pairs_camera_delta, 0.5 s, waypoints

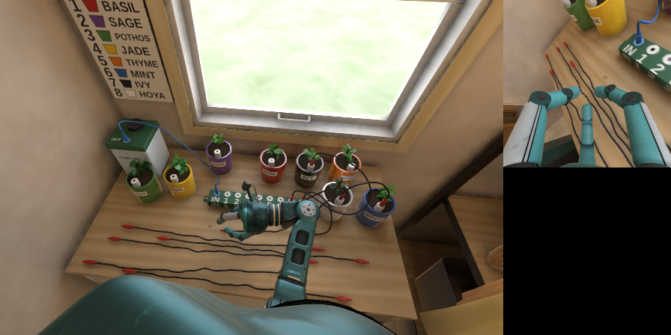R -76 167 740, -77 27 59, 64 31 70, 27, tips 0 -22 152, 19 11 153, -19 11 152. Base. Head 41 52. Camera 814, 0 -62 -78

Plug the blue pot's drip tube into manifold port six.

position x=+40 y=+32 z=+84 rotation rx=-14.4 ry=+5.8 rz=-2.0 grip=+1 thumb thumb_x=+0 thumb_y=+0 thumb_z=+0 index index_x=+0 index_y=+0 index_z=+0 middle middle_x=+0 middle_y=+0 middle_z=+0 | base forward=+0 left=+0 turn_left=+0.0
